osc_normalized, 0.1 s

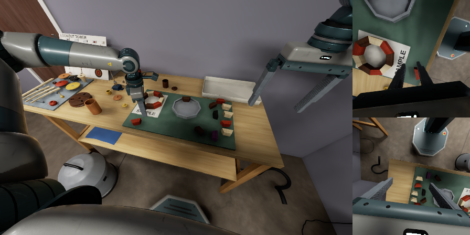R 467 -234 266, 0 0 -100, 0 100 0, 128. L 519 270 76, 1 0 -100, -91 -41 -1, 39. Camera 131 17 520, 64 14 -75, 21 -98 0

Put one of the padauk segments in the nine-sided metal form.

[-0.001, 0.002, 0.001, 0.000, 0.000, 0.000, -1.00, -0.044, 0.045, -0.036, -0.002, 0.000, 0.021, 0.39]
